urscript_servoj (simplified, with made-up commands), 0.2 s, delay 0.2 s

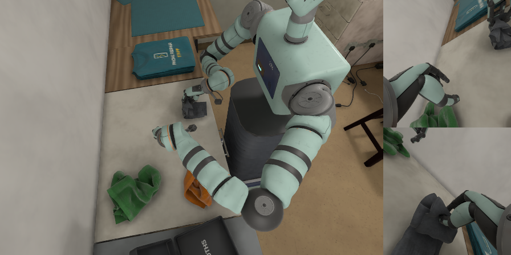R joints 39 24 -61 134 51 -159 143, 388 -69 914, 33 -6 -94, 93 -18 33, 0, tips 13 31 104, 13 48 105, 6 38 52. L joints 73 65 -66 109 94 -58 28, 506 134 961, 0 0 -100, -64 77 -1, 22, tips 13 -15 104, 13 -64 105, 6 -36 62. Torso joints 249. Base. Camera 426 501 1648, -4 -51 -86, -98 17 -5
right: servoj([0.6888, 0.4226, -1.0625, 2.3432, 0.8985, -2.7787, 2.4905])
right: rq_move(255)
right: set_thumb([0.013, 0.031, 0.104])
right: set_index([0.013, 0.048, 0.105])
right: set_middle([0.006, 0.038, 0.052])
left: servoj([1.2787, 1.1344, -1.1501, 1.9085, 1.6397, -1.0097, 0.4878])
left: rq_move(184)
left: set_thumb([0.013, -0.015, 0.104])
left: set_index([0.013, -0.064, 0.105])
left: set_middle([0.006, -0.036, 0.062])
set_torso([0.249])
set_base([0.000, 0.000, 0.0000])

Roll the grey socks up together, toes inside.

right: servoj([0.7013, 0.5224, -1.4499, 2.3833, 0.4005, -2.6612, 2.5423])
right: set_thumb([0.014, 0.042, 0.100])
right: set_index([0.015, 0.036, 0.101])
left: servoj([1.2819, 1.1358, -1.1493, 1.9098, 1.6420, -1.0120, 0.4893])
left: rq_move(185)
left: set_middle([0.005, -0.036, 0.062])
set_torso([0.248])
